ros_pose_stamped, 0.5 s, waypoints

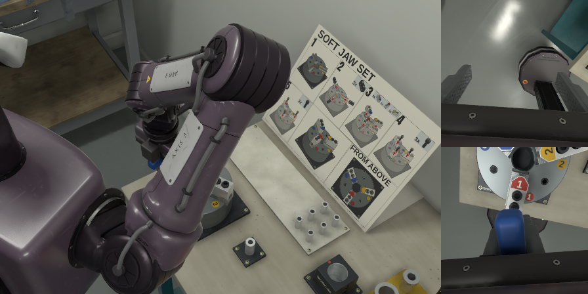R 348 -59 1048, 1 0 -100, -17 -99 0, 19. L 495 347 1214, 0 0 -100, 0 -100 0, 110. Base. Camera -191 -500 1973, 55 31 -78, 51 -86 1
right_pose: {position: {x: 0.3480, y: -0.0585, z: 1.0482}, orientation: {x: -0.996, y: 0.084, z: -0.002, w: 0.002}}
right_gripper: {position: 0.0193}
left_pose: {position: {x: 0.4951, y: 0.3471, z: 1.2136}, orientation: {x: 1.000, y: 0.000, z: -0.001, w: 0.001}}
left_gripper: {position: 0.1100}
base: {forward: 0.0000, left: 0.0000, turn_left: 0.000}

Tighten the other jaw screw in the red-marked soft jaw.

right_pose: {position: {x: 0.3474, y: -0.0586, z: 1.0427}, orientation: {x: -0.996, y: 0.089, z: 0.000, w: 0.000}}
right_gripper: {position: 0.0001}
left_pose: {position: {x: 0.4951, y: 0.3471, z: 1.2136}, orientation: {x: 1.000, y: 0.000, z: 0.000, w: 0.000}}
base: {forward: -0.0001, left: 0.0001, turn_left: 0.000}
